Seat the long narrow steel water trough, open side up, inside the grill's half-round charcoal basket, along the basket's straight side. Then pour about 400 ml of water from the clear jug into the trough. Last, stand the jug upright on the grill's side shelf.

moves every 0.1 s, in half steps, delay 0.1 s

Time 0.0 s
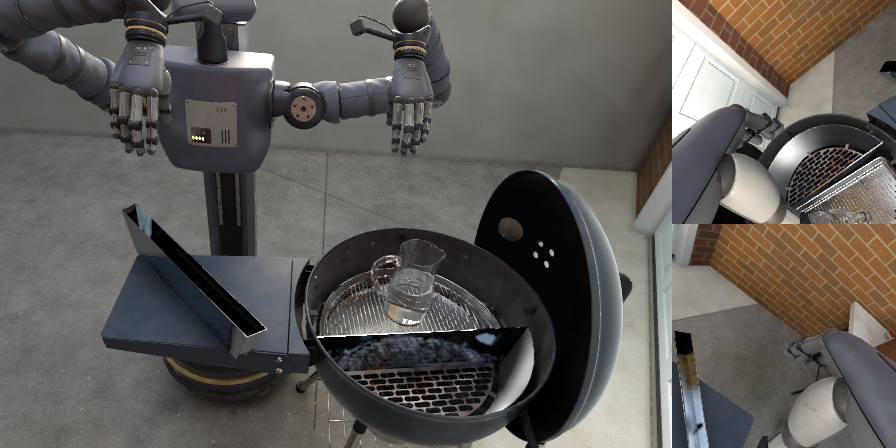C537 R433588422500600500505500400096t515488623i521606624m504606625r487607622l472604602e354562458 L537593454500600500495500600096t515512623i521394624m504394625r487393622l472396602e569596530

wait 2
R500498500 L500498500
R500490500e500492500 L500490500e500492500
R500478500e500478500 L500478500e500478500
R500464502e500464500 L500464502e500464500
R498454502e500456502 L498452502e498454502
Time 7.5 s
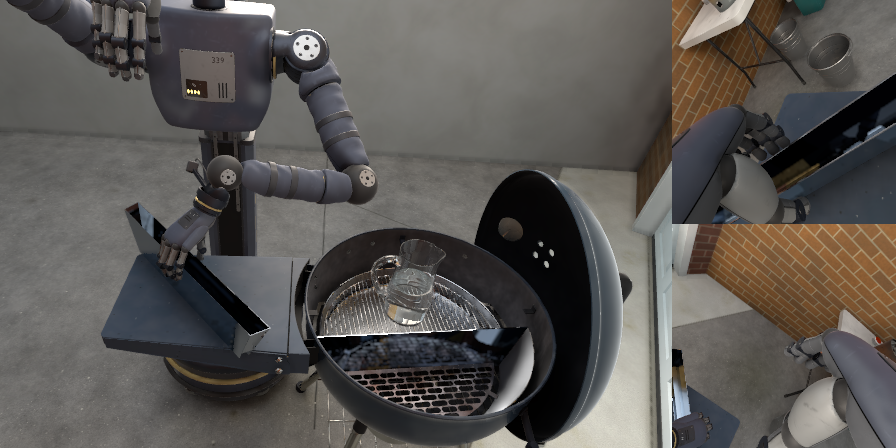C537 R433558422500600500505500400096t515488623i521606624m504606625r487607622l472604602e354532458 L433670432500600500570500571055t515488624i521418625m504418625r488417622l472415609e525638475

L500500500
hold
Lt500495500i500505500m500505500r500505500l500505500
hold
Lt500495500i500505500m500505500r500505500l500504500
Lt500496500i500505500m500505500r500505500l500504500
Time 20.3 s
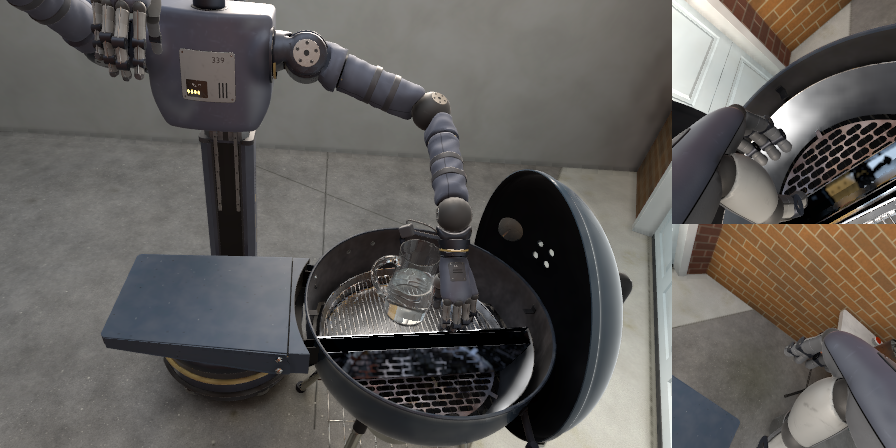C537 R433558422500600500505500400096t515488623i521606624m504606625r487607622l472604602e354532458 L574679416503600505489495599046t515484625i521422625m504424626r487424621l472421609e567605514

Lt500544487i500459487m500458489r500466495l499478494
Lt499538482i500466484m500461486r500458487l496464483
Li500478487r501470488l498467479
Lt501509492i500490493m500486491r501484492l501482486
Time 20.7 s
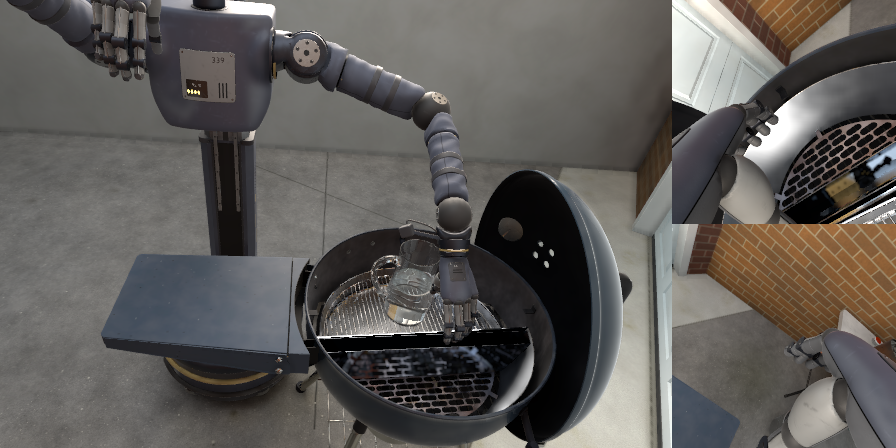C537 R433558422500600500505500400096t515488623i521606624m504606625r487607622l472604602e354532458 L574679416503600505489495599096t514531612i521376611m504379614r487383613l469390598e567605514

Lt501503496r500490493l501491490
Ll500495494
hold
Lr500499499e497510504
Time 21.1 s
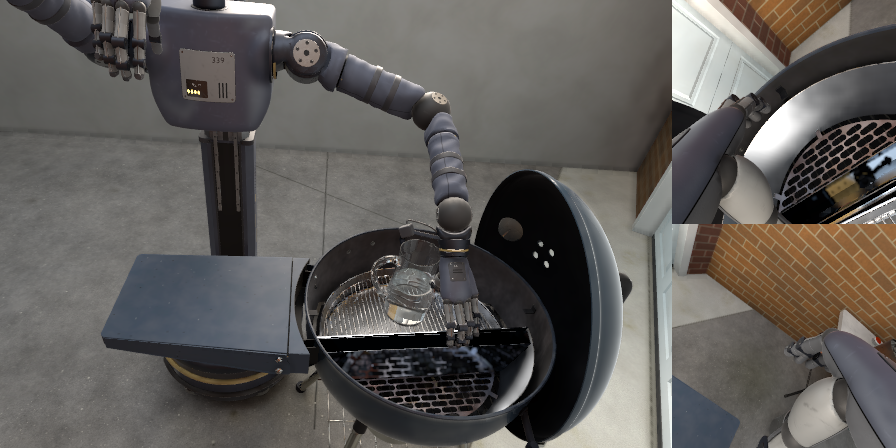C537 R433558422500600500505500400096t515488623i521606624m504606625r487607622l472604602e354532458 L574679416503600505489495599096t515536606i521370607m504369608r488370605l469375584e567605514

Le493526507
Le491534509
L500500500e489536509
Le487540506
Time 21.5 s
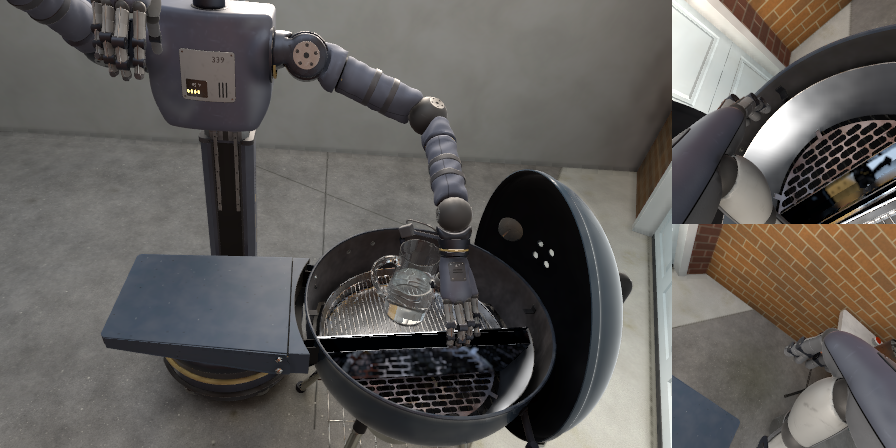C537 R433558422500600500505500400096t515488623i521606624m504606625r487607622l472604602e354532458 L574679416503600505489495599096t515536606i521370607m504369608r488369604l469375583e565611515

Le483544506
Le481544506
Le477546503
Le474550501
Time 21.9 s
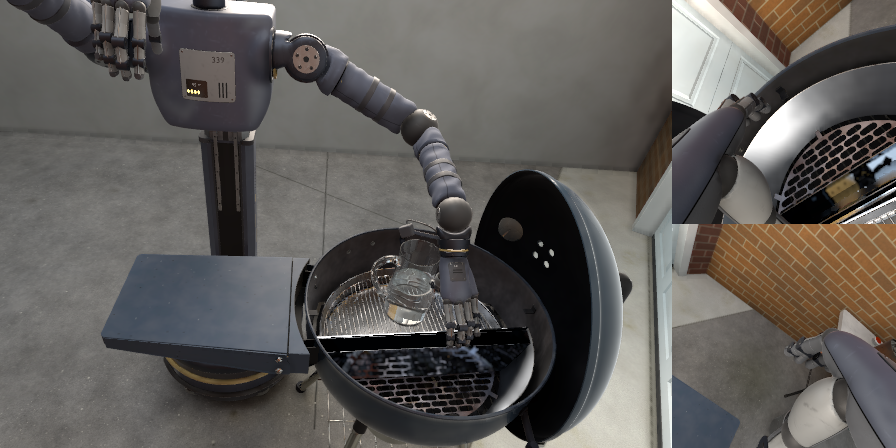C537 R433558422500600500505500400096t515488623i521606624m504606625r487607622l472604602e354532458 L574679416503600505489496599096t515536606i521370607m504369608r488369604l469375583e561621516

Le470552498
Le469550494
Le476534495
L500500500
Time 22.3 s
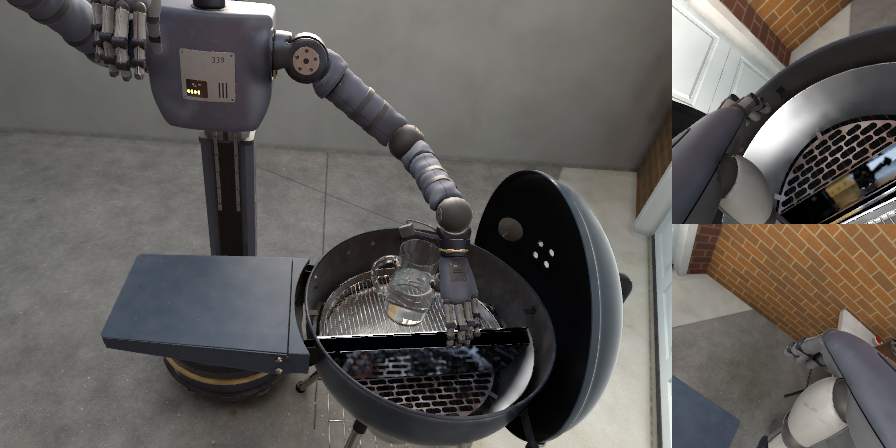C537 R433558422500600500505500400096t515488623i521606624m504606625r487607622l472604602e354532458 L574679416503600505489496599096t515536606i521370607m504369608r488369604l469375583e555631516

hold
hold
L501486506496496503500
L500472514491490509500
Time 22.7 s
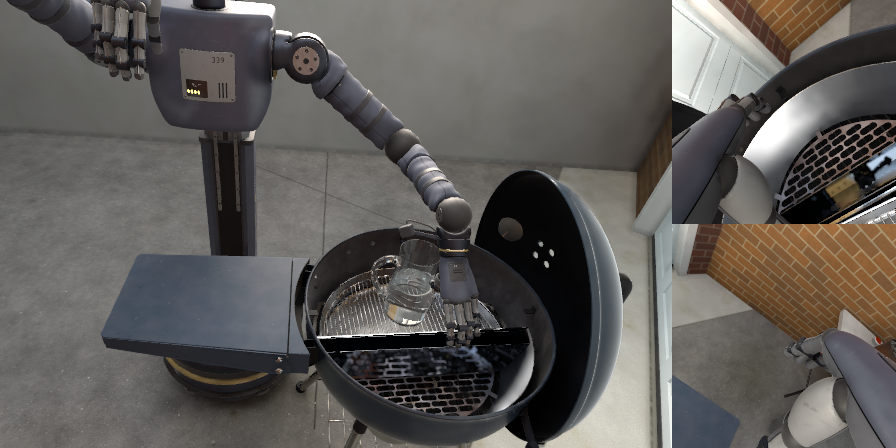C537 R433558422500600500505500400096t515488623i521606624m504606625r487607622l472604602e354532458 L574679416503600505489496599096t515536606i521370607m504369608r488369604l469375583e555631517

L501454524486482514500
L502442534481476520500
L501438542479472523500
L500440546477472525500
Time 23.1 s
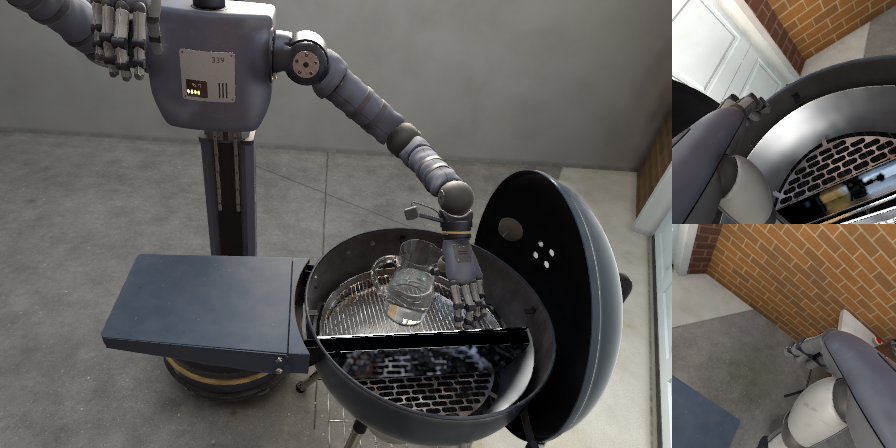C537 R433558422500600500506500400096t515488623i521606624m504606625r487607622l472604602e354532458 L574668422491599491474506596096t515536606i521370607m504369608r488369604l469375583e556631529

L499448552477470525500
L498458558477470525500
L500472564477470525500
L499482568477470525500
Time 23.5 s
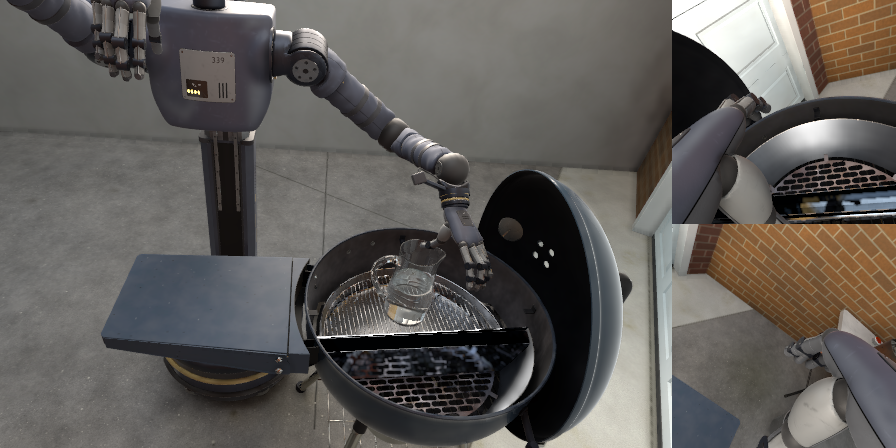C537 R433558422500600500505500400096t515488623i521606624m504606625r487607622l472604602e354532458 L573657433478592469450517585096t515536606i521370607m504369608r488369604l469375583e547638545

L499492572477470525500
L496500576477470525500
L496504580479470525500
L496506580479470523500
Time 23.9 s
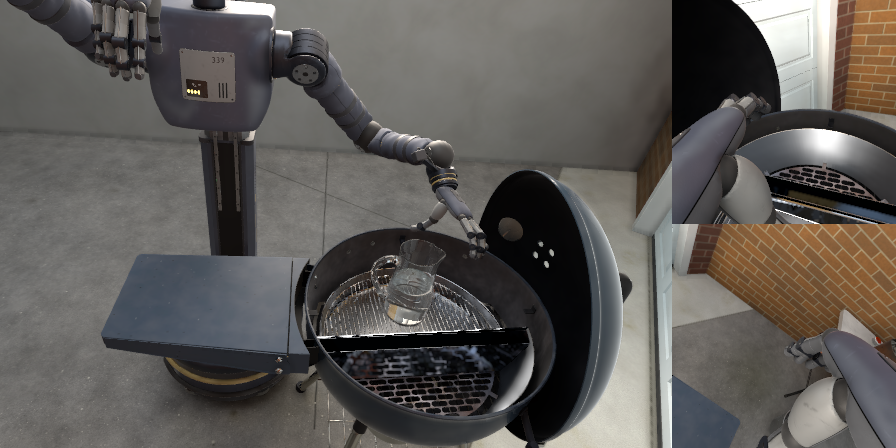C537 R433558422500600500506500400096t515488623i521606624m504606625r487607622l472604602e354532458 L572655449471580447429519567096t515536606i521370607m504369608r488369604l469375583e528648559

L496510580477470523500
L496512578477470525500
L497522572477472523500
L496534564477472523500e401514515
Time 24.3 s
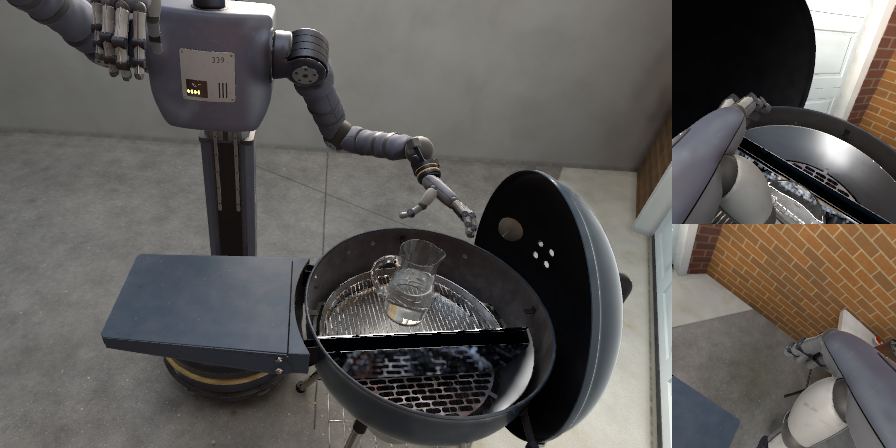C537 R433558422500600500505500400096t515488623i521606624m504606625r487607622l472604602e354532458 L572657466473563427412515545096t515536606i521370607m504369608r488369604l469375583e506652568

L495548554479474521500e409514502
L497560542481478520500
L497566526486482516500e448508495
L498568512489486511500e475498505
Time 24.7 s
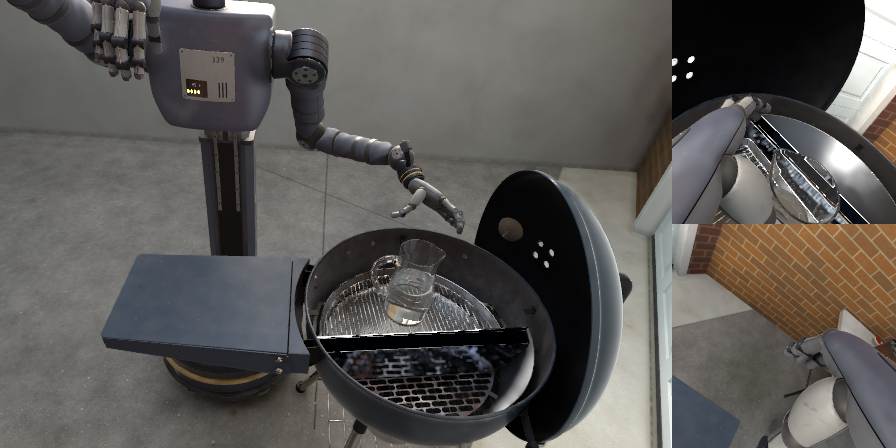C537 R433558422500600500505500400096t515488623i521606624m504606625r487607622l472604602e354532458 L571667477480547414404506526096t515536606i521370607m504369608r488369604l469375583e489654568

L499566504491488509500e496490516
L499564504493490507500e499496506
L498552502495494505500e498500498
L498538500497496504500e502500500
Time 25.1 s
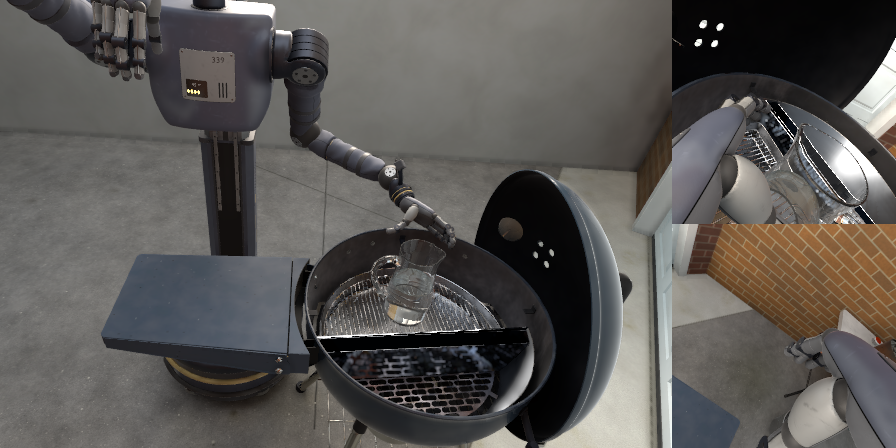C537 R433558422500600500505500400096t515488623i521606624m504606625r487607622l472604602e354531458 L571681478485539409402501517096t515536606i521370607m504369608r488369604l469375583e488653569

L500520500500498502500e504498503
Le502500502
L500500500500500500500
hold
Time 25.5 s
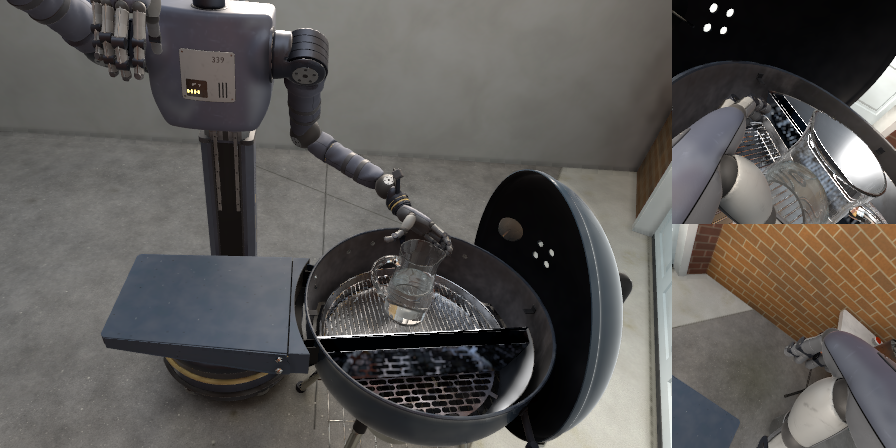C537 R433558422500600500505500400096t515488623i521606624m504606625r487607622l472604602e354532458 L571685478485538409401500516096t515536606i521370607m504369608r488369604l469375583e489653569

hold
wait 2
L498512488t500496505i500505505m500505505r500505505l501504505
L497526475
L497534463i500505504m500505504r500505504
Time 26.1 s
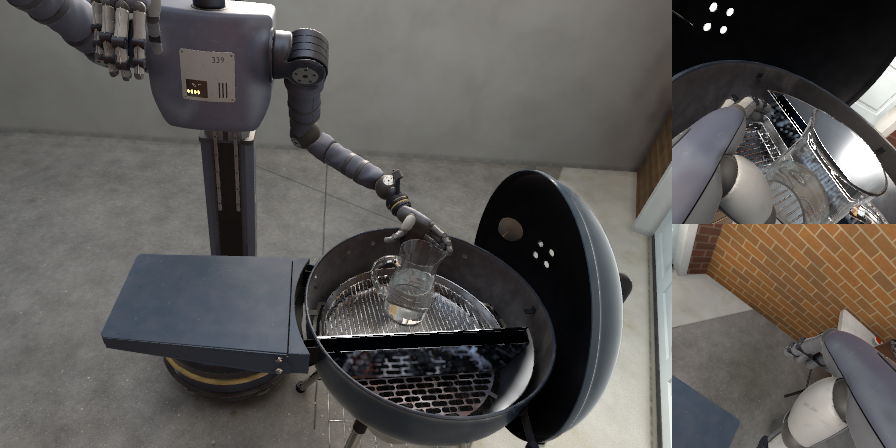C537 R433558422500600500505500400096t515488623i521606624m504606625r487607622l472604602e354532458 L570687476485538409401500516096t515534609i521373610m504372610r488372607l470377586e489655566

L494534455498500500500i500503502m500502501
L492528457t500491505i500507504m500504501
L493520463t500499500i500501500m500501500
L494514471i500498499
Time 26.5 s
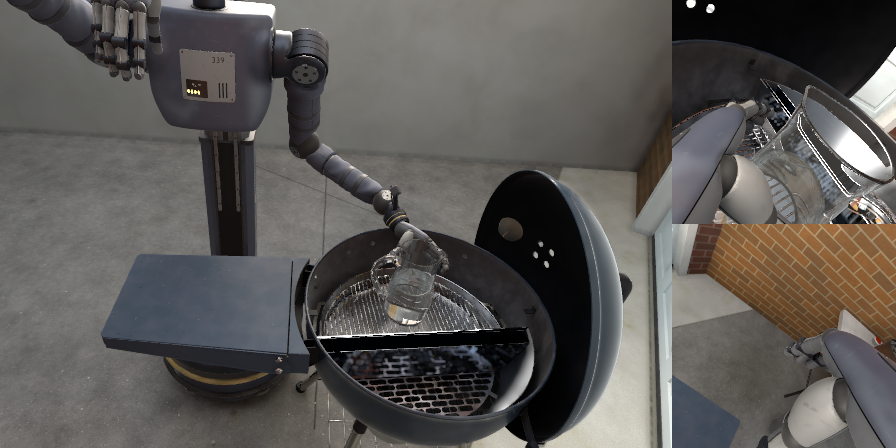C537 R433558422500600500505500400096t515488623i521606624m504606625r487607622l472604602e354532458 L569694467485537408401500516096t515528613i521379614m504377613r488375609l470379588e489659559

L497508479t500504498
L499504490
hold
hold
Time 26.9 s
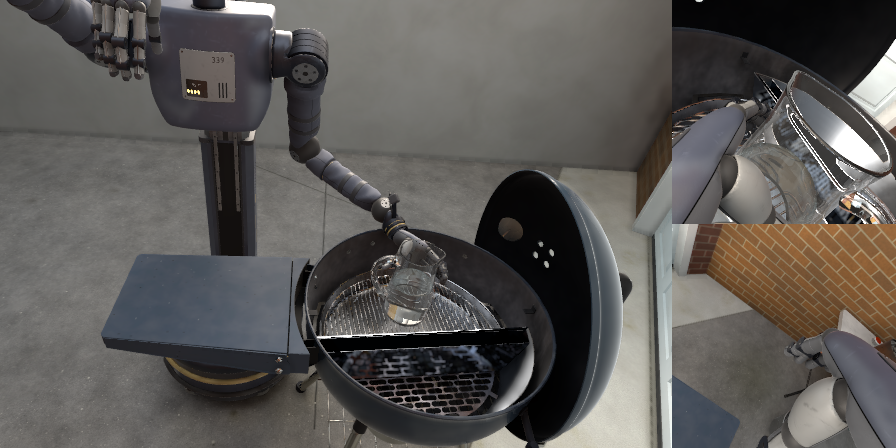C537 R433558422500600500505500400096t515488623i521606624m504606625r487607622l472604602e354532458 L569695463485537408401500516096t515531612i521376612m504376613r488375609l470379588e489660557

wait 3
Lt500495503i500506504m500503503r500504503l501504504
Li500507505m500503504r500504504l501505505
Li500506504m500504504r500504504
Li500505504m500505504r500505504l501504504
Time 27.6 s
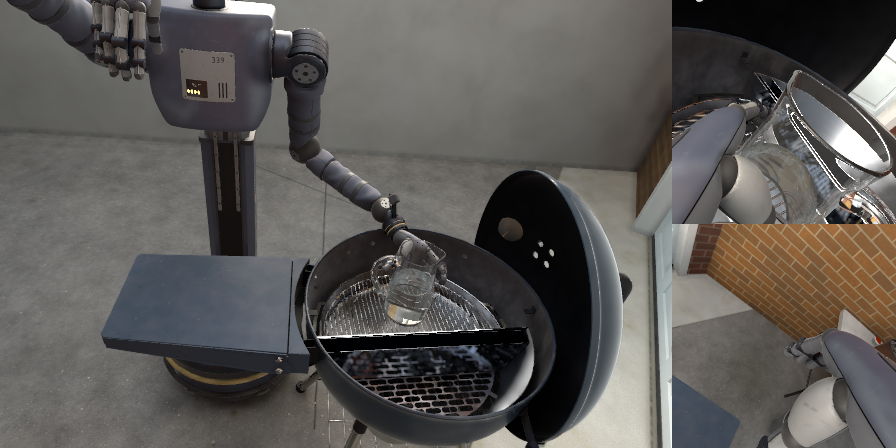C537 R433558422500600500505500400096t515488623i521606624m504606625r487607622l472604602e354532458 L569695463485537408401500516096t515527614i521381616m504378616r488378612l471383592e489660557

Lt500499501i500505504m500506504r500506504l500504504
Lt500498501i500506503m500506503r500506504l500504504
Lt500497502i500508504m500506503r500506503l500505504
Lt500496502i500507503m500505503r500506503l500505504
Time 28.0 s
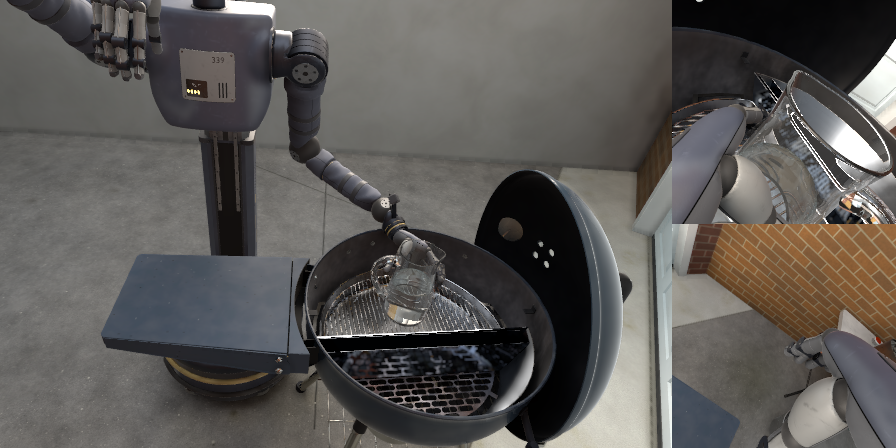C537 R433558422500600500505500400096t515488623i521606624m504606625r487607622l472604602e354532458 L569695463485537408401500516096t515525616i521388621m504385620r488385617l472388597e489660557

Lt500496503i500504503m500504503r500505503l500504503
Lt500496503i500499500m500504503r500504503l500506504
Lt500496502m500505502r500504502l500507504
Lt500493503m500505501r500506501
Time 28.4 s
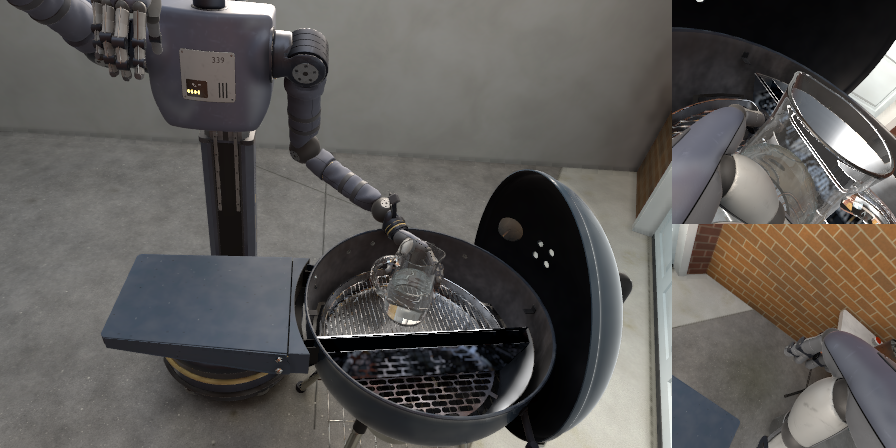C537 R433558422500600500505500400096t515488623i521606624m504606625r487607622l472604602e354532458 L569695463485537408401500516096t515520619i521391623m504391624r488391621l472394601e489660557

Lt500494503m500505501r500506500l500502501
Lr499500500l500499500
Lt500493502i500505502m500503501r500502501l500501501
Lt501472505i500515505m500508501r500505502
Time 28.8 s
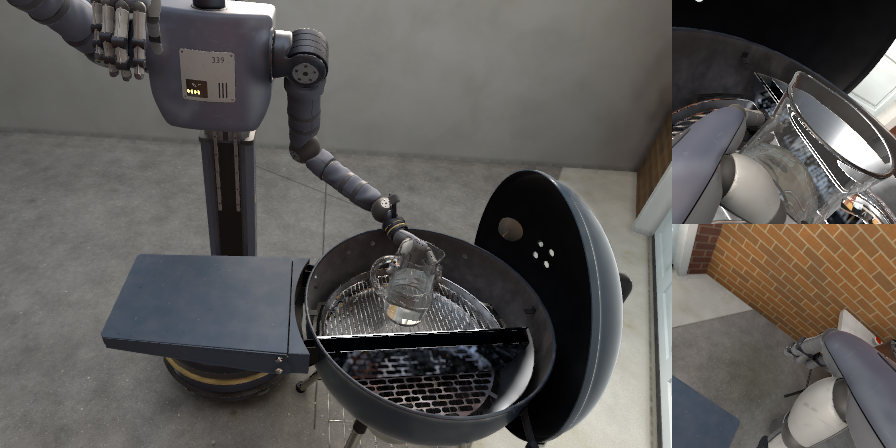C537 R433558422500600500505500400096t515488623i521606624m504606625r487607622l472604602e354532458 L569695463485537408401500516096t515517621i521390622m504394625r488393621l472397603e489660557

Lt502455503i499525505m500515501r500508502
Lt502450501i499528505m500517501r500509502
hold
Lt501452500i500524504m500518501
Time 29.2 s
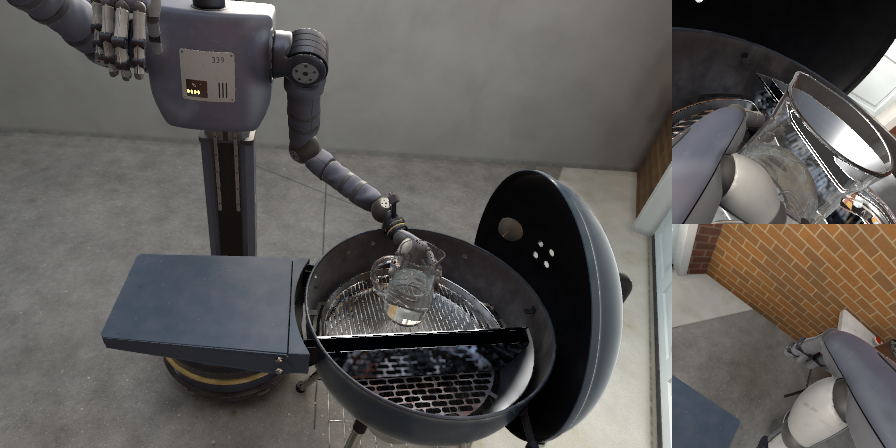C537 R433558422500600500505500400096t515488623i521606624m504606625r487607622l472604602e354532458 L569695463485537408401501516096t515512623i521395624m504395625r488394621l472399604e489660557

hold
Lr501510502
hold
L500498500
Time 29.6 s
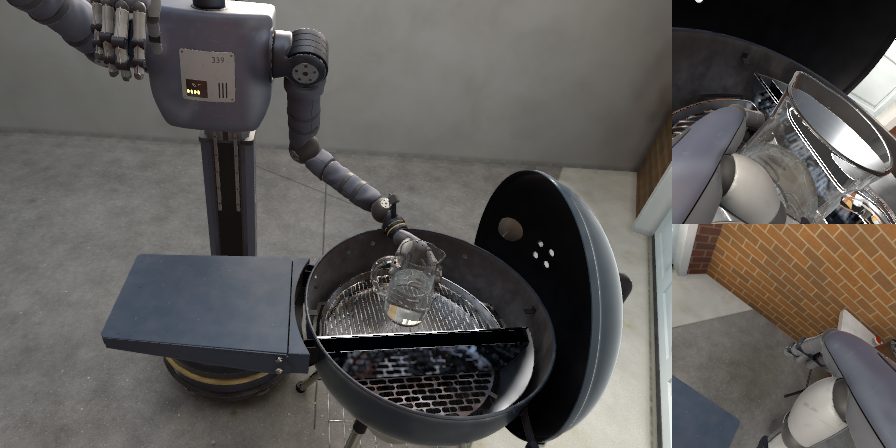C537 R433558422500600500505500400096t515488623i521606624m504606625r487607622l472604602e354532458 L569695463486537408401501516096t516511623i521395624m504395625r488394621l472399604e489660556

L500488500e516490520
L500476500e526484534
L502464500e531478540
L500454500t505454500r501512503l500503501e531476538
